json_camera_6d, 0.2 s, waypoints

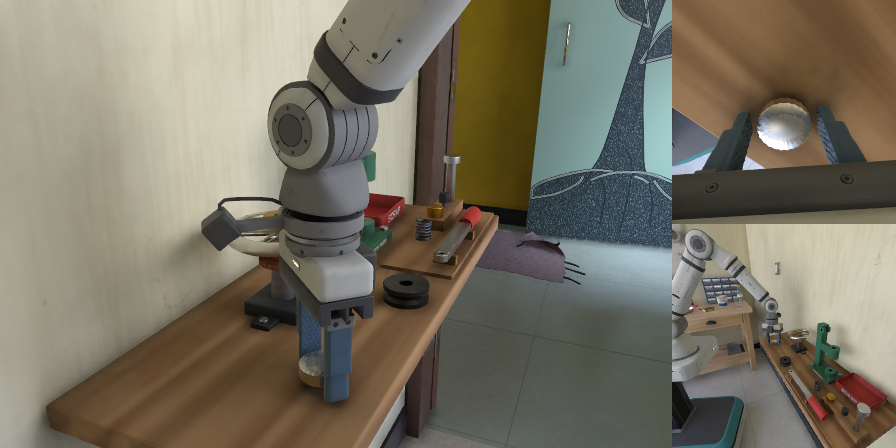R -13 132 535, -1 95 32, -38 -30 88, 57. Camera 314, 0 -95 -32
{"arm": {"position": [-0.013, 0.132, 0.535], "rotation": [-0.926, 0.112, -0.360, -0.377, -0.298, 0.877], "gripper": 0.057}}

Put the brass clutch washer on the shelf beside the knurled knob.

{"arm": {"position": [-0.014, 0.112, 0.530], "rotation": [-0.950, -0.009, -0.313, -0.295, -0.311, 0.904], "gripper": 0.064}}
